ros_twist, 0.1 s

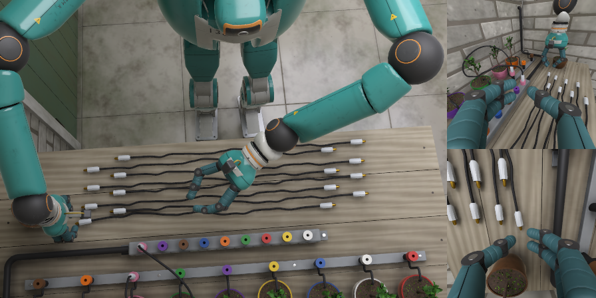R 537 -435 57, 0 0 -100, 100 -1 0, 17, tips 0 -18 145, 12 16 146, -12 16 147. L 529 -121 169, 48 -81 -34, -87 -48 -9, 16, tips 0 17 145, 12 -16 146, -12 -16 146. Base. Camera 707 -79 1221, -27 2 -96, 8 100 0

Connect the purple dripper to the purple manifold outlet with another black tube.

right_twist: {linear: {x: 0.000, y: 0.000, z: 0.000}, angular: {x: 0.00, y: 0.00, z: 0.00}}
right_gripper: {position: 0.016}
right_thumb: {thumb_x: 0.000, thumb_y: 0.000, thumb_z: 0.000}
right_index: {index_x: 0.000, index_y: 0.000, index_z: 0.000}
right_middle: {middle_x: 0.000, middle_y: 0.000, middle_z: 0.000}
left_twist: {linear: {x: 0.005, y: 0.292, z: 0.029}, angular: {x: 0.76, y: 0.34, z: -0.40}}
left_gripper: {position: 0.016}
left_thumb: {thumb_x: 0.000, thumb_y: 0.000, thumb_z: 0.000}
left_index: {index_x: 0.000, index_y: 0.000, index_z: 0.000}
left_middle: {middle_x: 0.000, middle_y: 0.000, middle_z: 0.000}
cmd_vel: {linear: {x: 0.000, y: 0.000}, angular: {z: 0.00}}
